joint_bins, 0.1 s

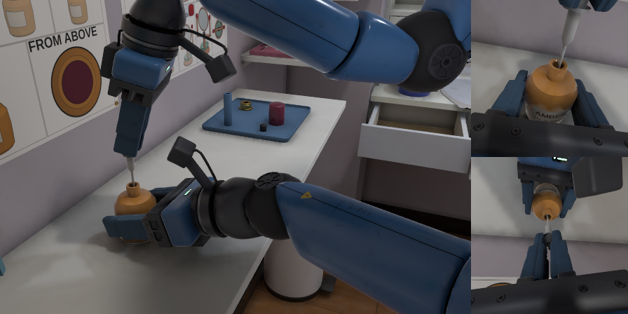R joints -38 27 90 -4 -99 11, 534 123 142, 28 14 -95, -45 90 0, 10. L joints -24 -10 91 -72 -31 -100, 547 126 32, 95 12 -29, 12 -99 0, 59. Torso joints 785. Base. Camera 173 467 358, 46 -77 -45, -86 -51 -1

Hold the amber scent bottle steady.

128 126 123 128 135 128 0 128 128 128 128 128 128 134 128 128 128 128
